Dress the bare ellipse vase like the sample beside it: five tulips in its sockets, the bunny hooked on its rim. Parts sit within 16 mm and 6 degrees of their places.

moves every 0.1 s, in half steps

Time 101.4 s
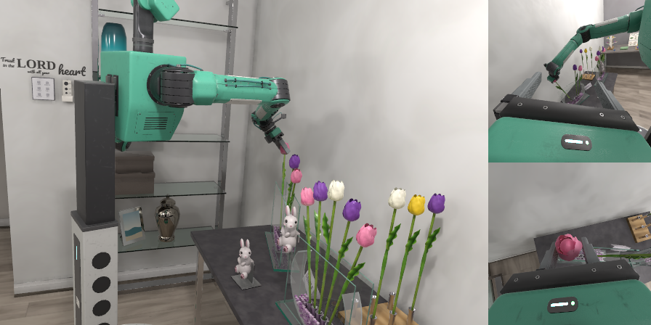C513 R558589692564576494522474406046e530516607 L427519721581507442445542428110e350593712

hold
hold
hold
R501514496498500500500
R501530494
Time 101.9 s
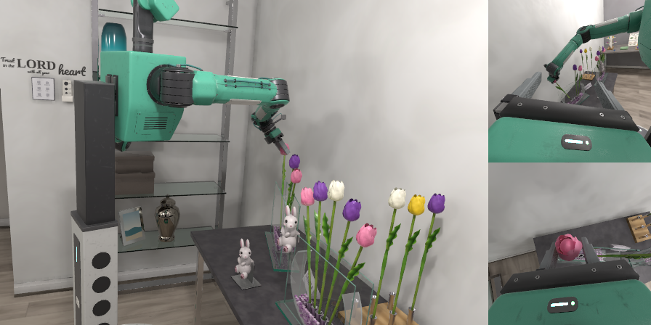C513 R557591692564576493522473406046e530516607 L427519721581507442445542428110e350592712

R499540494498500500500
R499540494498500500500
R497534493498500500500
R497524495498500500500
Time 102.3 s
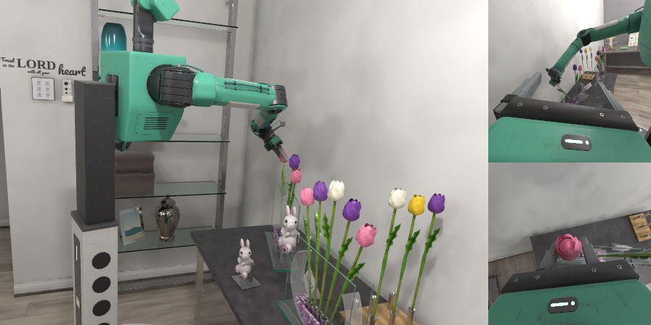C513 R558599691564576492522472407046e528522609 L427519721581507442445542428110e350593712

R499512496
hold
hold
hold
R499496496500500500526
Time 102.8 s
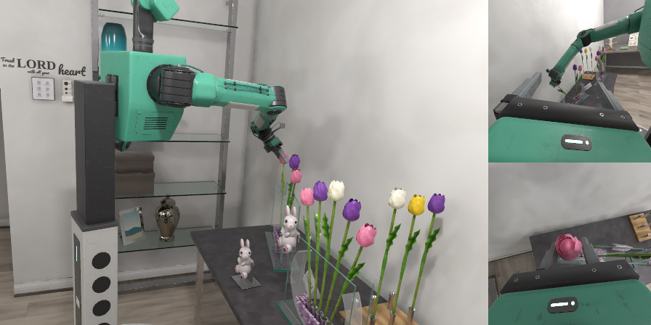C513 R558600691565576492522471407046e528523609 L427519721581507442445542428110e350592712

hold
R498498498
hold
hold
